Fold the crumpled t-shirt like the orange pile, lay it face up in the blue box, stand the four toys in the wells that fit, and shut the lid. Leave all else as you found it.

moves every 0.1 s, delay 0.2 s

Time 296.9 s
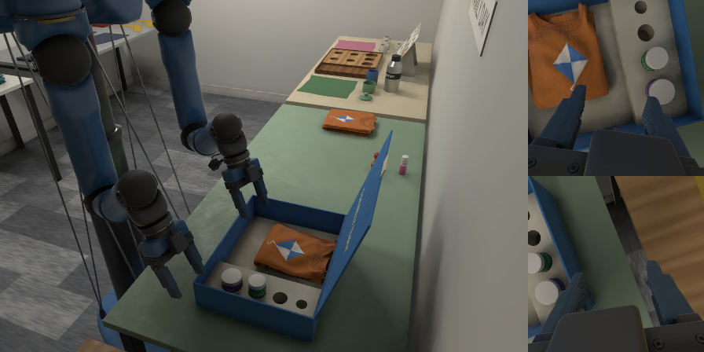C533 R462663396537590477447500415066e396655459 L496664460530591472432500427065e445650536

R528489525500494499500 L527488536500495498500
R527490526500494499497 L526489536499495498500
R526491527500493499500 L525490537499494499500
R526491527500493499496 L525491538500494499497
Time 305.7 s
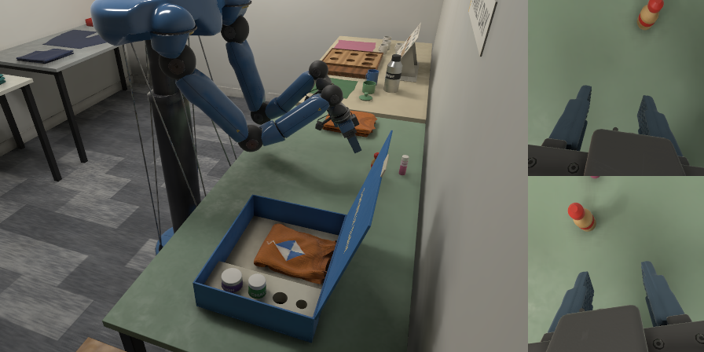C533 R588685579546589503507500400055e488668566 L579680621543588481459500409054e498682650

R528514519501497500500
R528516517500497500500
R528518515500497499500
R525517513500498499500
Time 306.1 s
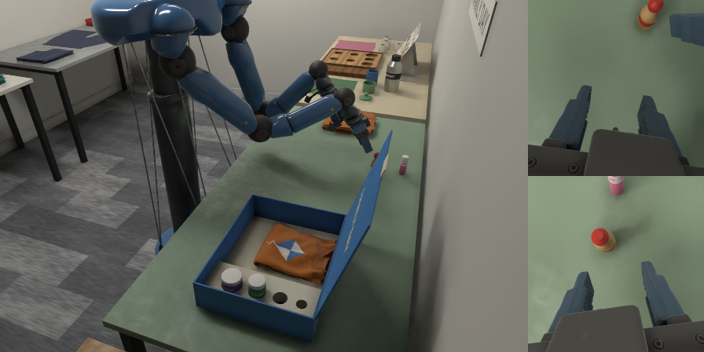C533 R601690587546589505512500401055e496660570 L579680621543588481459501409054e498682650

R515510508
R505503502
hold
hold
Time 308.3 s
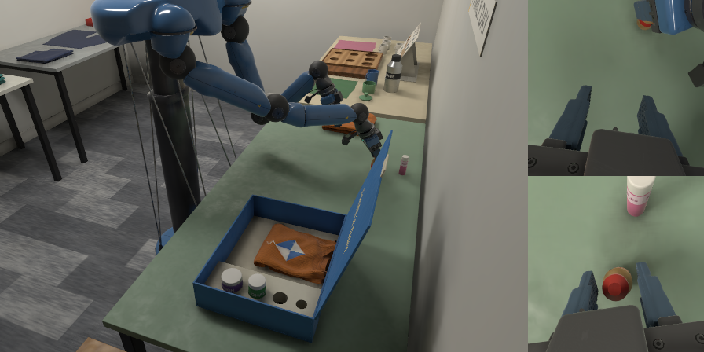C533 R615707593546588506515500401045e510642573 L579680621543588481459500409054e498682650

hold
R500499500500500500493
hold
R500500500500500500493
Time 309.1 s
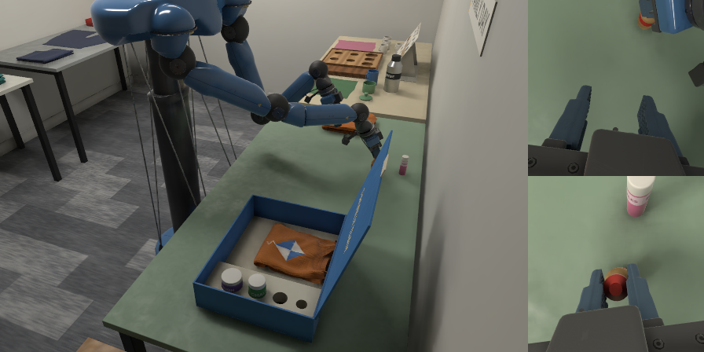C533 R615706592546588507515500401025e510642573 L579680621543588481459500409054e498682650

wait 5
R499500500
hold
hold
R499490500
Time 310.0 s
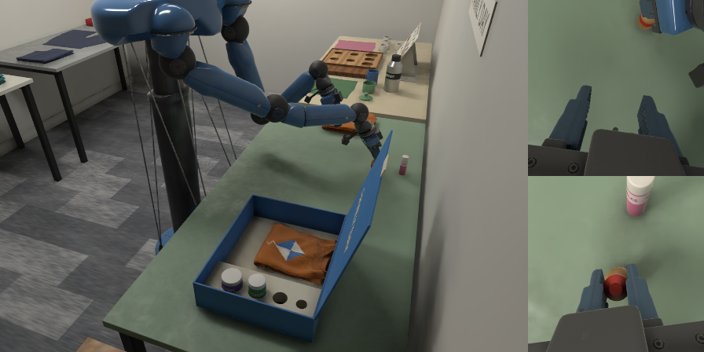C533 R615706592546588507515500401025e510642573 L579680621543588481459500409054e498682650

R499480500
R498477500 L501499499
R496478499 L502499499
R490477494500502500500 L503500498
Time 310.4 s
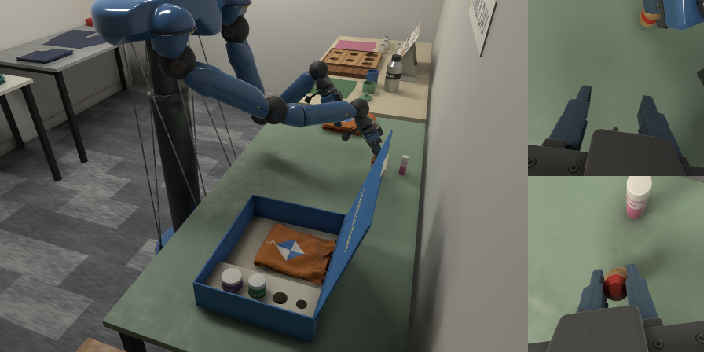C533 R614701592546588507515500401025e509644573 L579680621543588481459500409054e498682650

R482477487500504500500 L506500498
R471479478500505500500 L510499496
R463479472500505500500 L513499494
R461482468500505500500 L515500493
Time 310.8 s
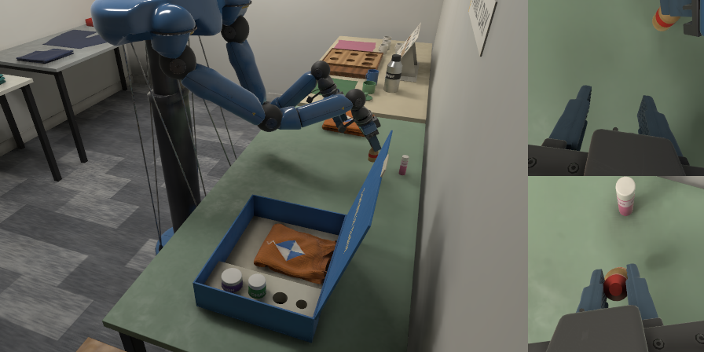C533 R608691589547588505511500401025e504651572 L581680620543588481459500409054e499682650

R461485467500505500500 L518499492
R464489467500506501500 L521500490
R466492467500507501500 L524502487
R467493466500507500500 L529503483
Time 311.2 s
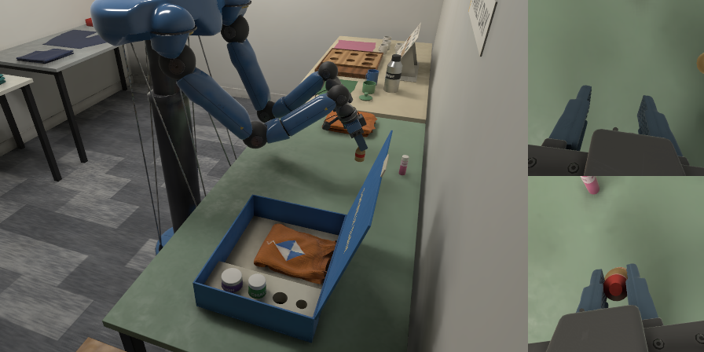C533 R591683575548588502503500400025e492664566 L589680617543588481459500409054e504680648

R467494466500507500500 L533504479
R467494465499508501500 L536506477
R468495464499508501500 L536507476499499500500
R471496464500508500500 L535507477
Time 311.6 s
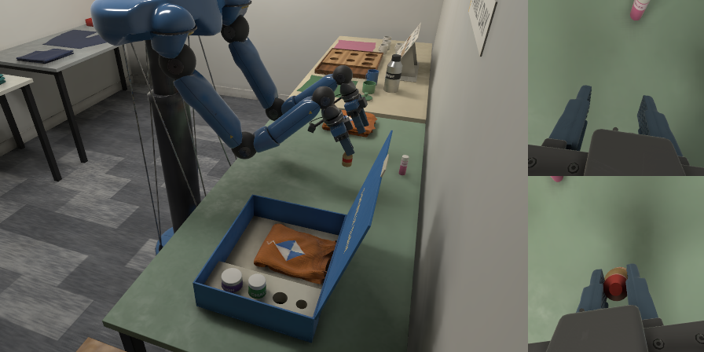C533 R576680560547588497493501400025e483672560 L603682609542589481459500409054e514675643

R473497465500507500500 L533508478500499499497
R474498465500507501500 L530509480
R476499466500507501500 L528510482500500499496
R478499467499507500500 L527513482
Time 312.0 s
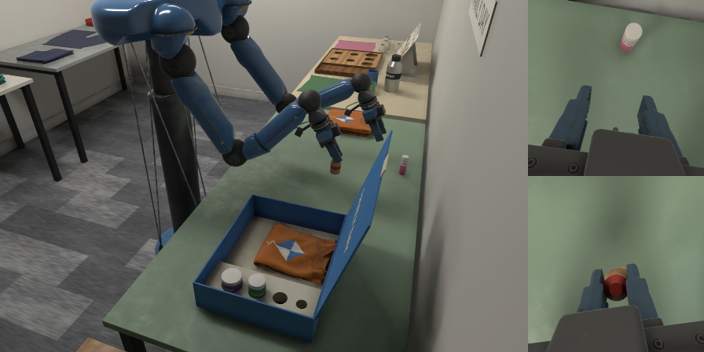C533 R563678545547588492482500402025e475676555 L618686598543589482460500408054e524667638

R478499468499507500500 L526515483
R480499468500507500500 L524516484
R482499470500507500500 L522516486
R490499482 L513511492
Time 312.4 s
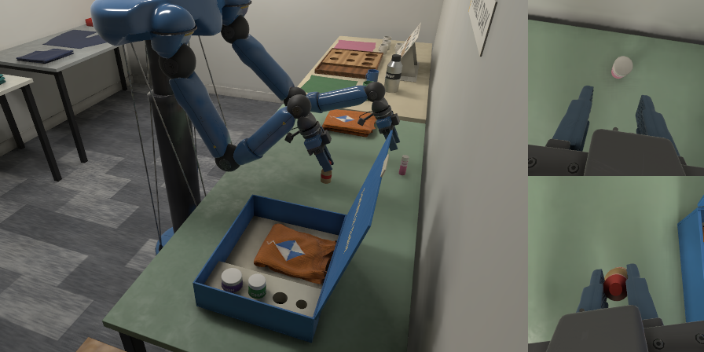C533 R553678530545588486471500404025e469679551 L630693591543589482460500408050e532659633

R497500494
hold
hold
hold
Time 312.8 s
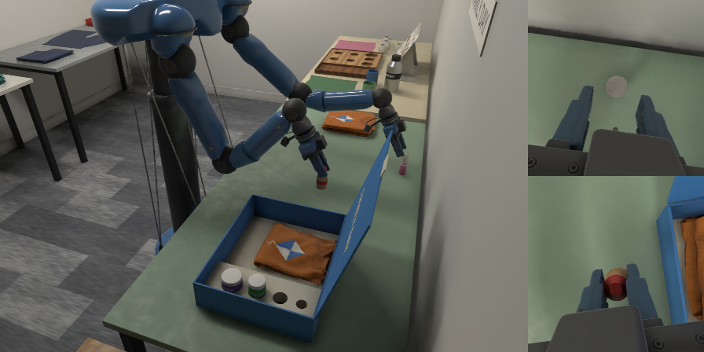C533 R550678523544588484466500406025e466680549 L635696588543588482460500408050e537653630

hold
L504507498500500500497
L507513497
L508515496
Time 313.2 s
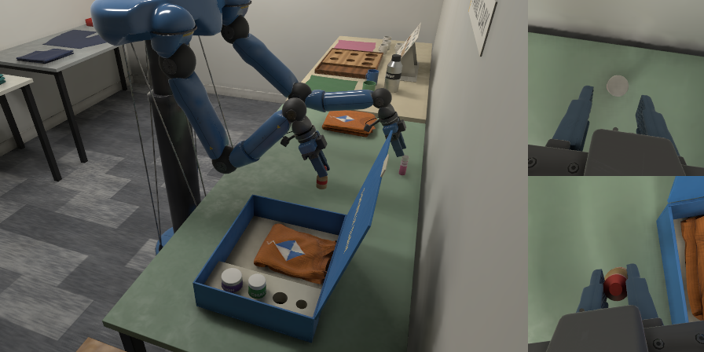C533 R550678523544588484467500406025e466680549 L635697588543588481460500408050e536653630

L508515496
L508516497500500500497
L507514497
L504508498
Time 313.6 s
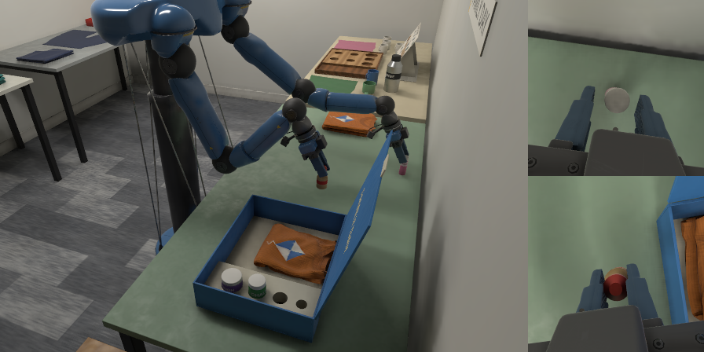C533 R550678523544588484467500406025e466680549 L639704586543588482460500408043e540649629

hold
hold
hold
hold
hold
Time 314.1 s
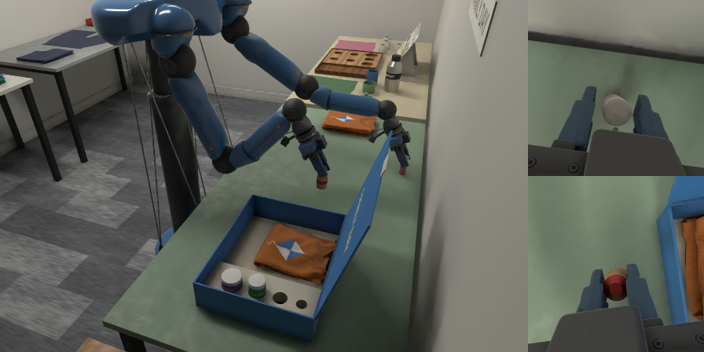C533 R550678523544588484467500406025e466680549 L640707585543588482460500408044e542644628

L500500500500500500495
hold
L500499500500500500495
hold
L500499500500500500495
hold
L500500500500500500495
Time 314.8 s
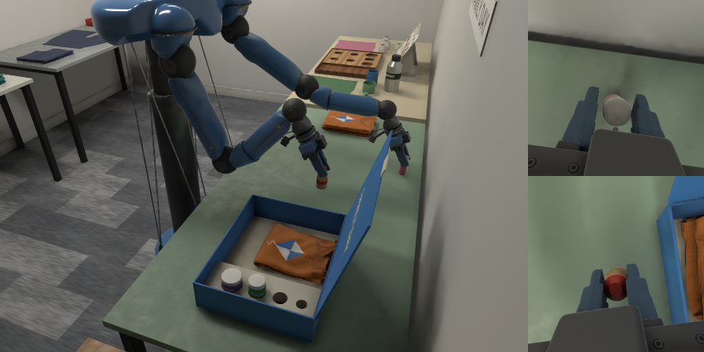C533 R550678523544588484467500406025e466680549 L640707585543588482460500408039e542644628

hold
L499500501500500500495
hold
L500500500500500500495
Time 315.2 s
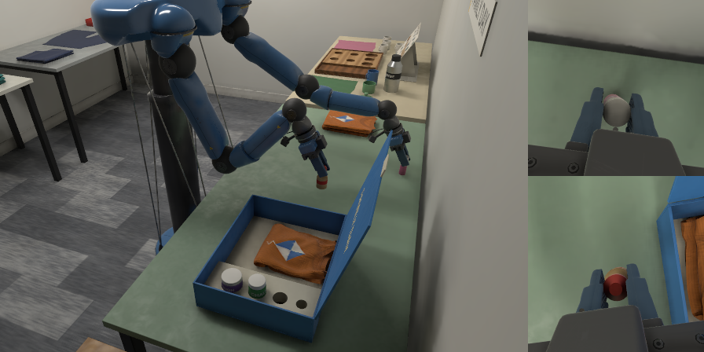C533 R550678523544588484467500406025e466680549 L640707585543588482460500408029e543644628

L500500500
L500500500500500500495
hold
L500500500500500500504
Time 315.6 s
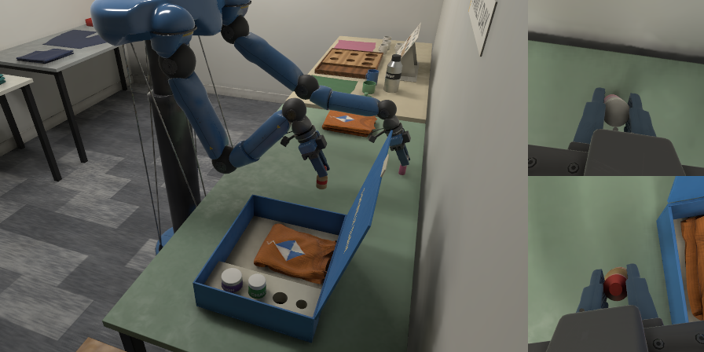C533 R550678523544588484467500406025e466680549 L640707585543588481460500408025e542644628

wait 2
L499491500
L499481501
L498476501
L495476501
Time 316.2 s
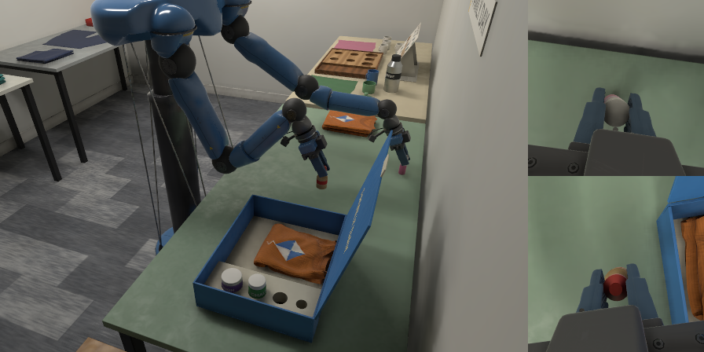C533 R550678523544588484467500406025e466680549 L640706585543588481460500408025e542645628

L489476502500501500500
L482475503
L471475505500501500500
L463475506500502500500
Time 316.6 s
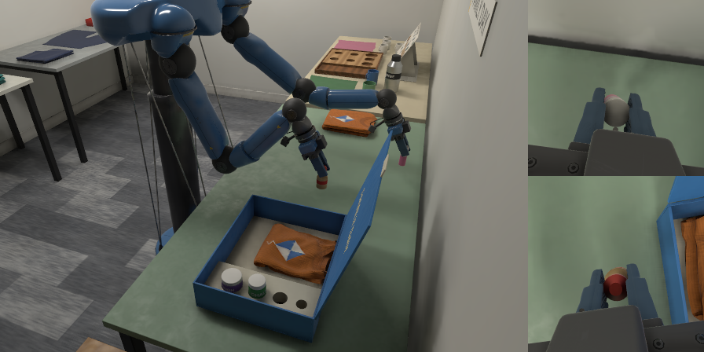C533 R550678523544588484467500406025e466680549 L638695586543588481459500409025e539649629

L458478506
L457482505500502501500
L460488505
L462492505500501500500
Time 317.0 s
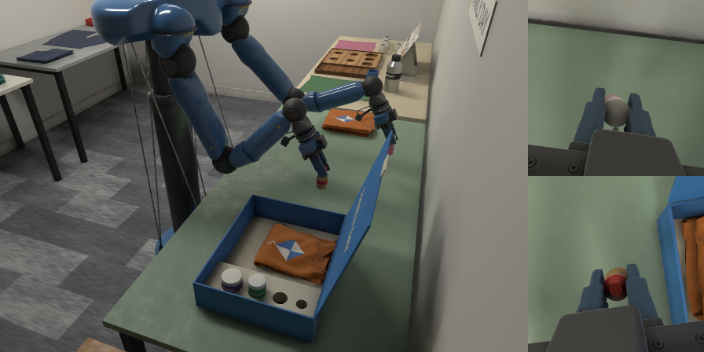C533 R550678523544588484467500406025e466680549 L622684588543588480457500410025e529661632

L461493505500501500500
L461494506
L460495506500501501500
L459496505500502501500
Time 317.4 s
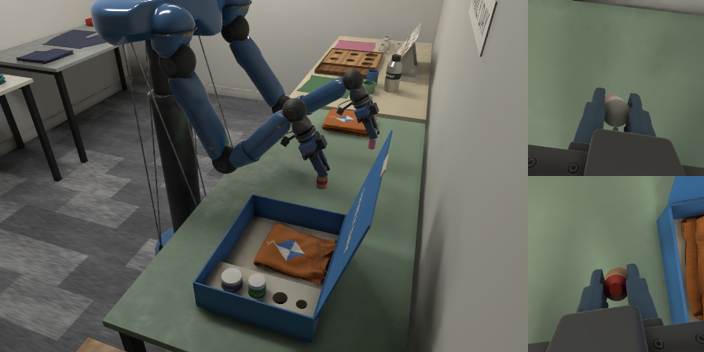C533 R550678523544588484467500406025e466680549 L605680591543588479456500410025e519669634

L458497505
L461499504501501500500
L476500502
L492500501
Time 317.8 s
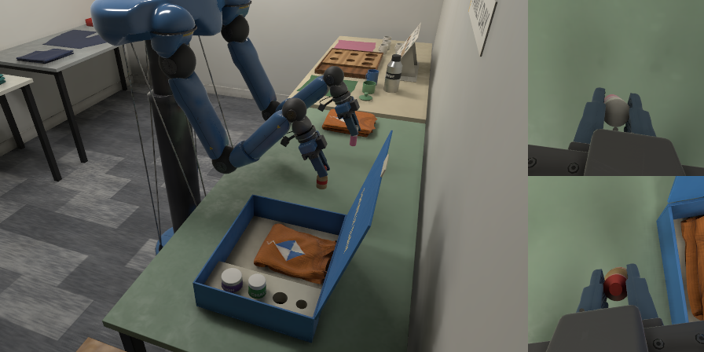C533 R550678523544588484467500406025e466680549 L587677593542588478454500411025e508676637

hold
hold
hold
hold
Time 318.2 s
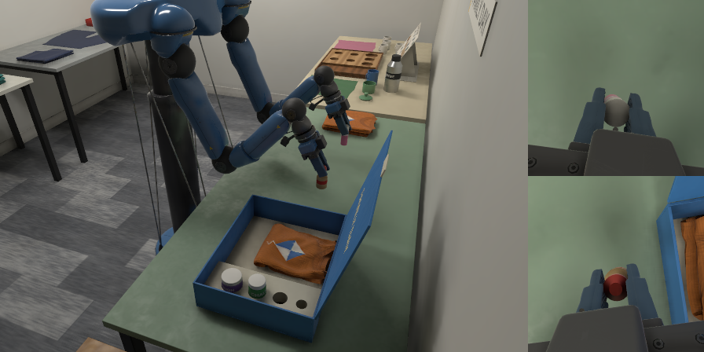C533 R550678523544588484467500406025e466680549 L580677594542588479453500411025e505678638

L499499500
L499499499
hold
hold
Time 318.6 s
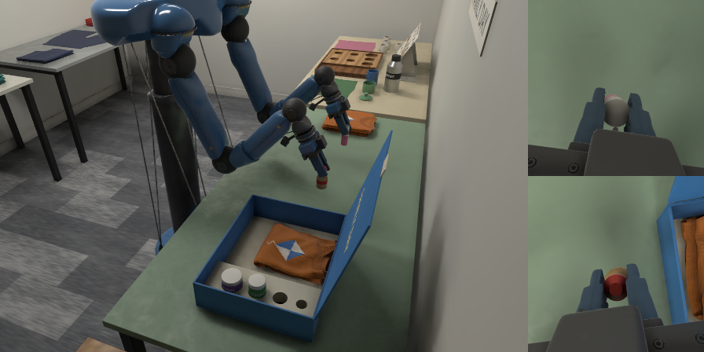C533 R550678523544588484467500406025e466680549 L580677594542588479453500411025e505678638

hold
B500498500
B500493500
B500485500
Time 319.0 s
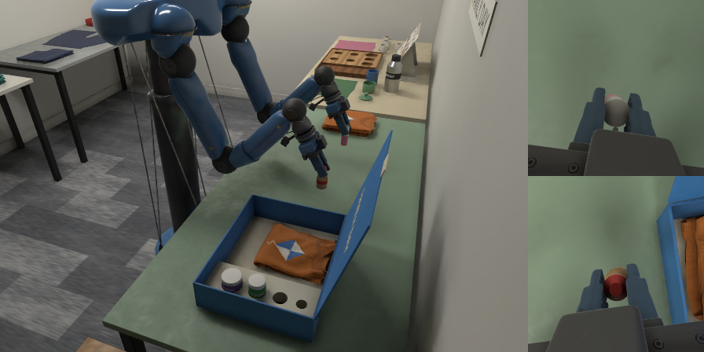C533 R550678523544588484467500406025e466680549 L580677594542588479453500412025e505678638

L499499499500500500500 B499476499
B499468499
B499462499
B500456499
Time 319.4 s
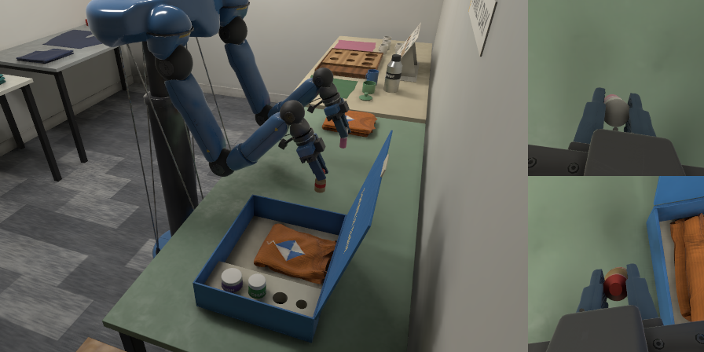C533 R547678516544588484466500406025e464680543 L578678587541588478453500412025e502678633

B499451499
L500500499 B499447499
B499444499
B499441498
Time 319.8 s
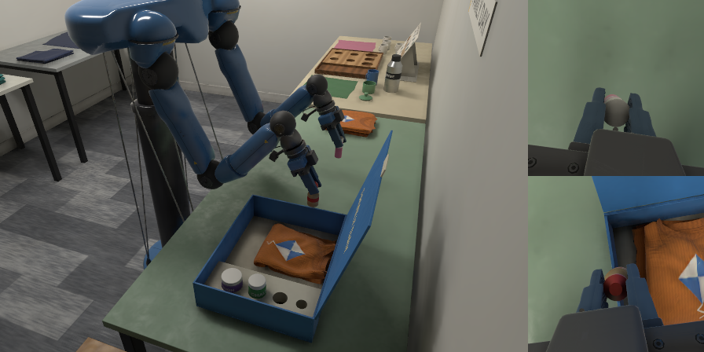C533 R539678497544588484466500406025e457680525 L570678567541588478453500412025e495678615

B499439498
B499439498
B499440499
B499442499
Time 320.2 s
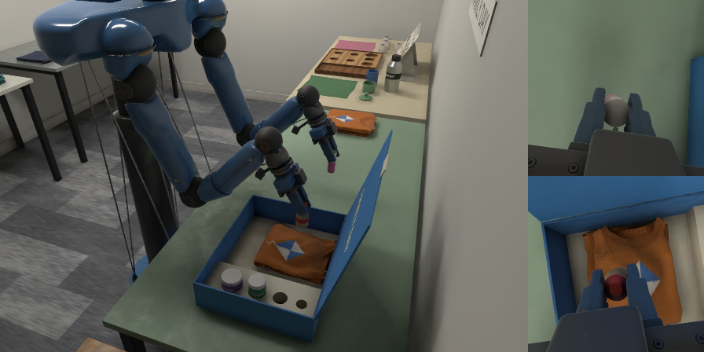C533 R528678471544588484466500406025e446680501 L559677541541588478453500412025e485678590

B499444499
B499449498
B499454498
B499459499
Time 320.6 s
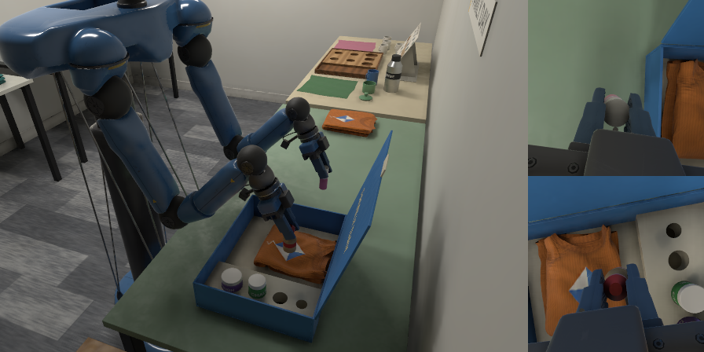C533 R518678447544588484465500406025e436680476 L549677517541588478452500412025e475678565

B499465500
B499472499
B500480499
B500487500
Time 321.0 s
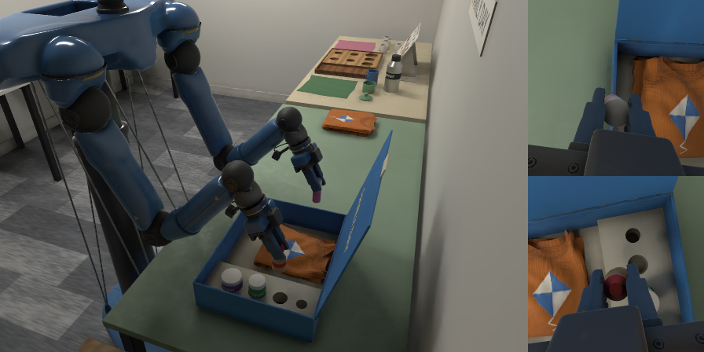C533 R510678430544588484465500406025e428680459 L542677500541588478452500412025e468678548

hold
hold
hold
hold
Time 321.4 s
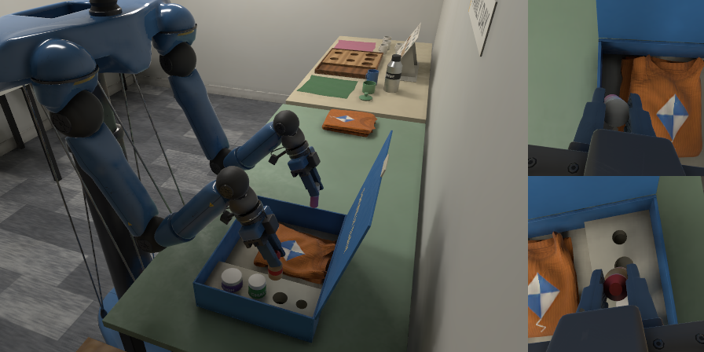C533 R508678426544588484465500406025e426680453 L540677496541588478452500412025e465678542

hold
hold
hold
hold
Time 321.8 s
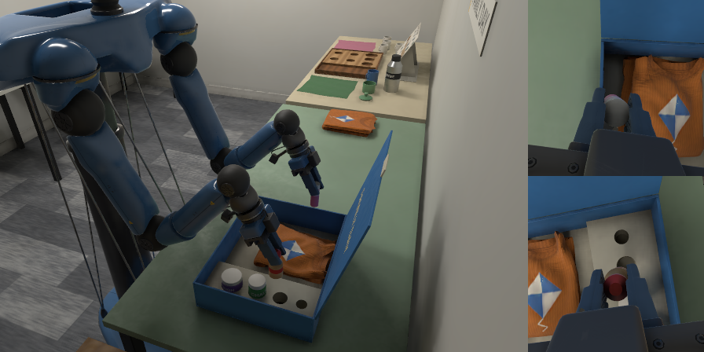C533 R509678426544588483465500406025e426680453 L541677496541588478452500412025e466678542

hold
R503509497
R506518493
R506520493
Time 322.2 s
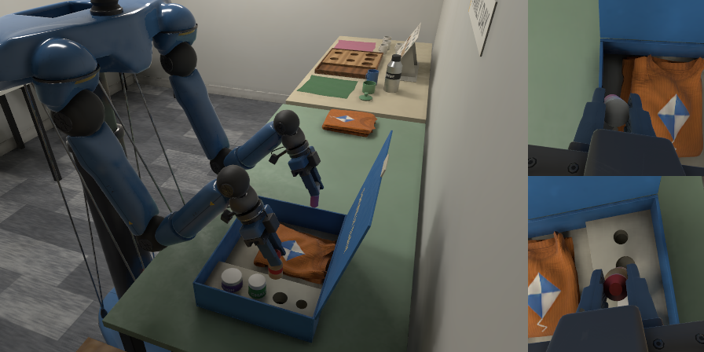C533 R509678426544588483465500406025e426680453 L540677496541588478452500412025e466678542

R505518494
R503516496
R501515499
R500514500
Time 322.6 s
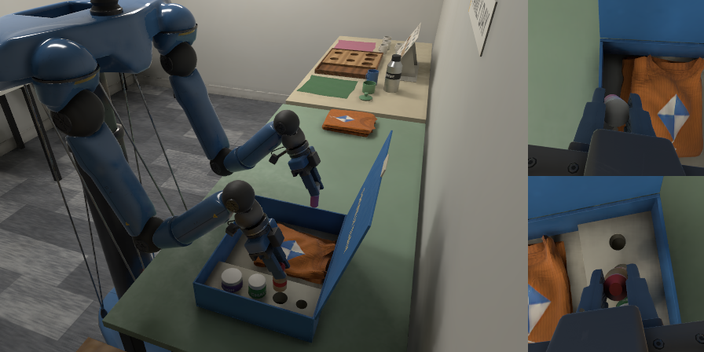C533 R512687423544588484465500406025e423680453 L540677496541588478452500412025e466678542

R500512500
R500506499
hold
R499500500
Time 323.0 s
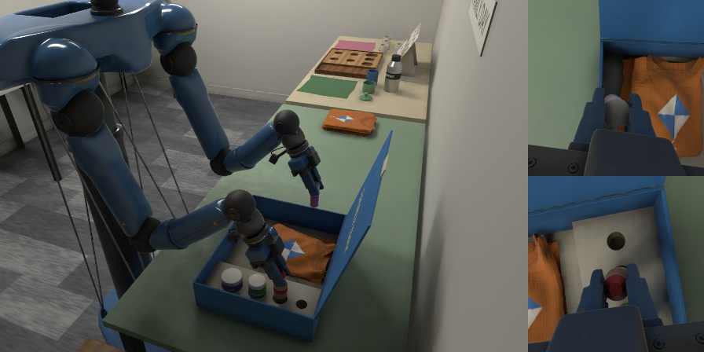C533 R512693423544588483465500406025e420682454 L540677496541588478452500412025e466678542

hold
hold
R500501500
R500502499
R499503499
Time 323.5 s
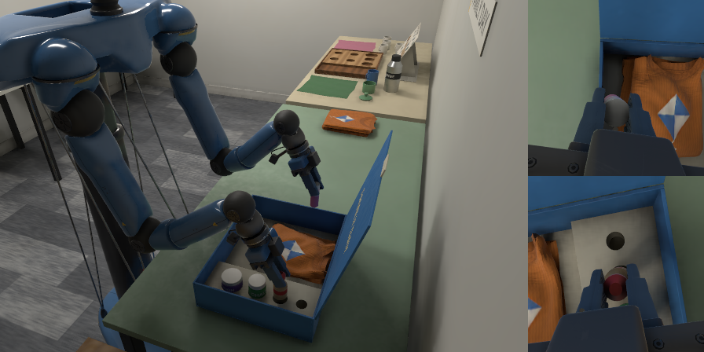C533 R512693423544588483465500406025e420682454 L540677496541588478452500412025e466678542

R499504499
R499505500
R500506500
R500507500
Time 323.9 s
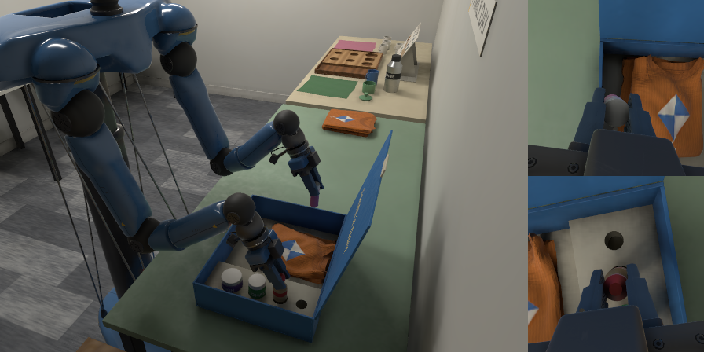C533 R511695422544588483465500406025e419682454 L541677496541588478452500412025e466678542

R500508500
R500509500
R500509500
R499509501
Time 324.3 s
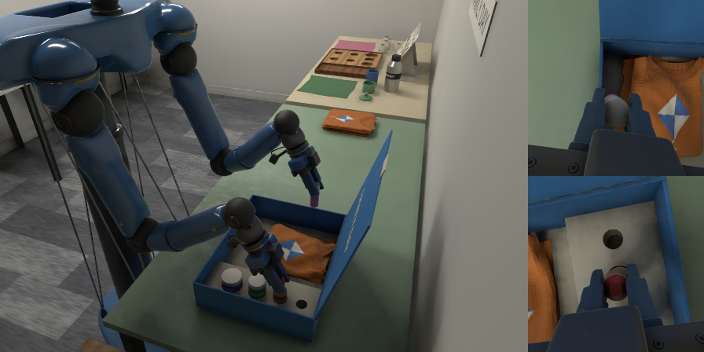C533 R512698422544588483465500406025e418682455 L540677496541588478452500412025e466678542

R499509501
R500510500
R500510500
R500506500
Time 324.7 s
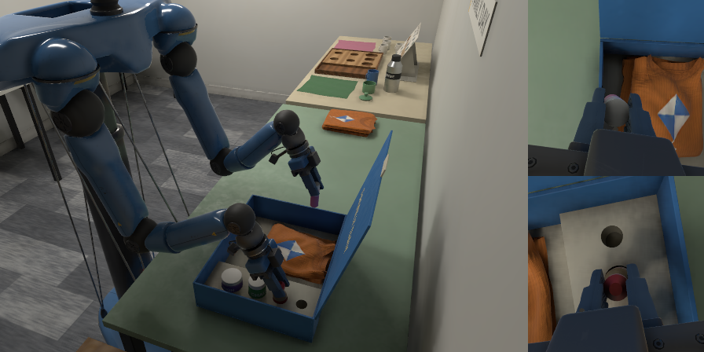C533 R511702423544588483465500406025e416683455 L540677496541588478452500412025e466678542

hold
hold
R500500500500500500521
hold
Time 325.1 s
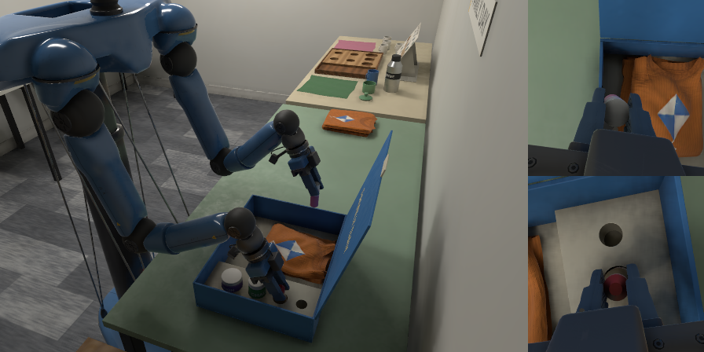C533 R512705422544588483465500406025e415683456 L540677496541588478452500412025e466678542

hold
hold
hold
hold
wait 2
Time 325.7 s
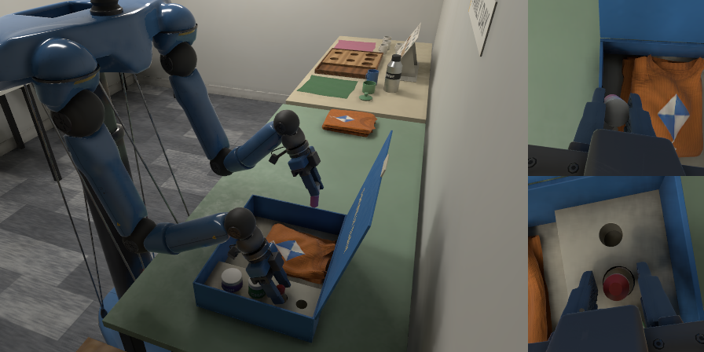C533 R512705422544588483465500406046e415683456 L540677496541588478452500412025e466678542

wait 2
R498488501
R495475502
R493471503 L500499499
R493471502 L500499497
R490470498499502499500 L499500494
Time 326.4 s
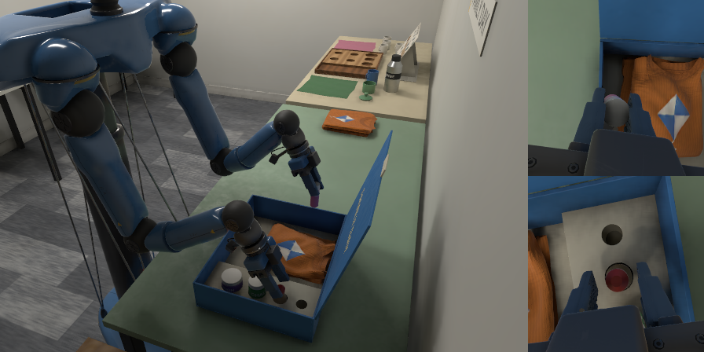C533 R510698423544588483465500406046e416683455 L541677496541588478452500412025e466678542

R486469494499504498500 L498500490
R483471489499505497500 L497499485
R480475485499505497500 L496499480
R477483480499506497500 L495500475
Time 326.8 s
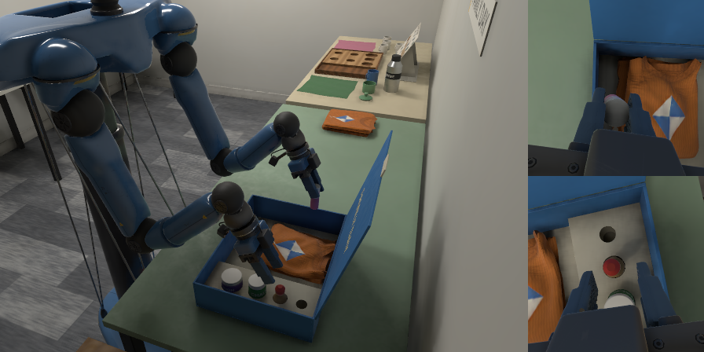C533 R505685422546587481461500408046e418682454 L540677493541588478452500412025e466677541

R476489476499507498500 L494500469
R475492472498507498500 L492500462500501500500
R473493468498507498500 L490501456
R471494465498507498500 L488501453499501500500
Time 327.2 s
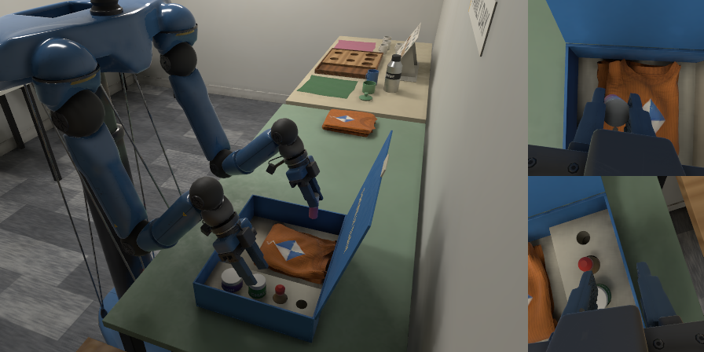C533 R496678414547585476454500411046e415683453 L538678482541588478452500412025e466675535

R470495464498507498500 L488501451
R469496465499508498500 L488501451
R469497467499508498500 L489502452
R469499469498508498500 L490503452
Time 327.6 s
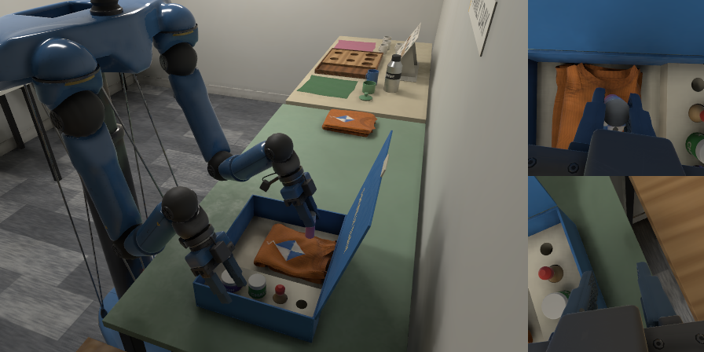C533 R482675396547582467443500418046e410684450 L533678459541588477451500413025e466671525

R468500470498507499500 L490504451
R466499471499507499500 L490506451
R466499472499508499500 L490508452
R471500477498508499500 L492510459
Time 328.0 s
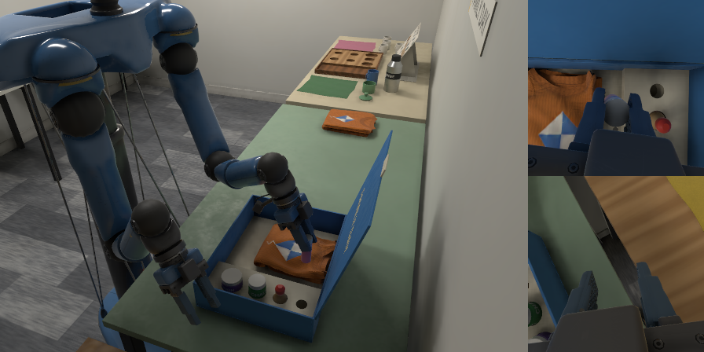C533 R467675382545580461434500424046e405684449 L528680437541588477451500413025e466664513

R476500482498507499500 L494511469
R482499487499506500500 L497513480499501500500
R487499491500504500500 L500516488
R491500494500502500500 L501519494
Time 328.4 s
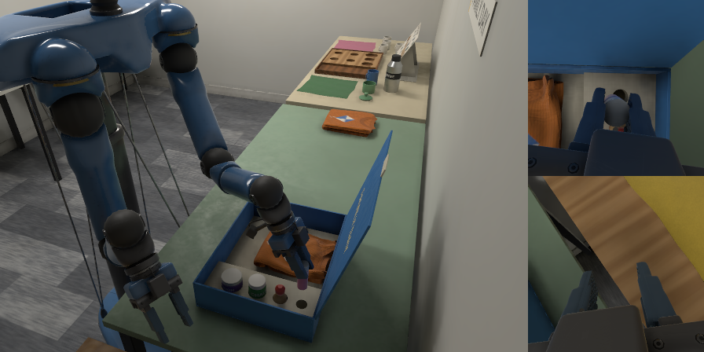C533 R455675373542579455426500432046e402685449 L525685420541588477451500413025e465655503

R494500496500502500500 L500519496
L499512498
hold
hold
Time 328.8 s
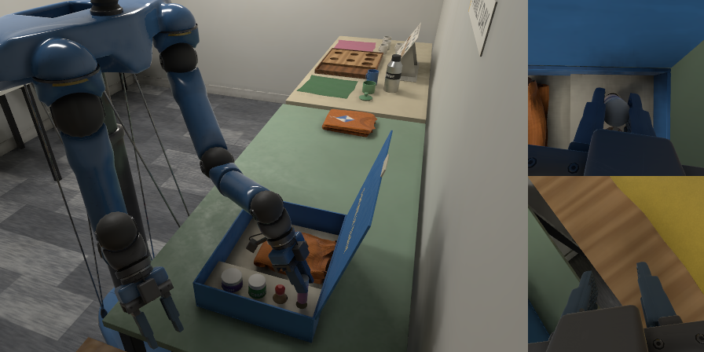C533 R452675370540579453424500435046e401685448 L525693417541588476450500413025e465654501

hold
L500501500
L500503500
L500504499
L500504500
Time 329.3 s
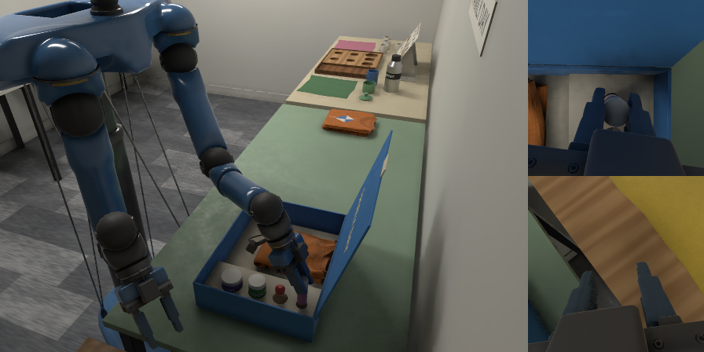C533 R452675370540579453424500435046e401685448 L525694417541588476450500413025e465654501

L500505500
L499507500
L499507500
L500507500
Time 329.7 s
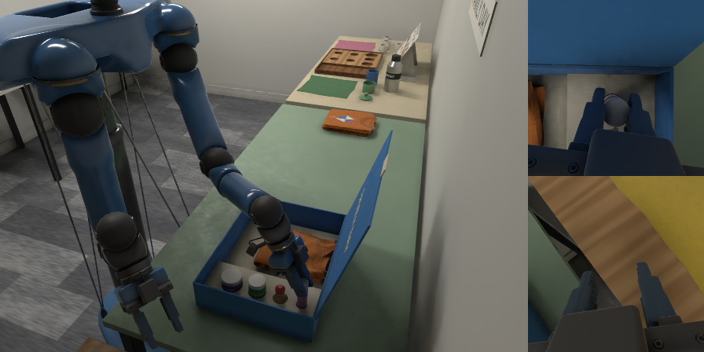C533 R452675370540579453424500435046e401685448 L525696417541588476450499413025e465654501

L500508501
L500509501
L500510500
L500510500
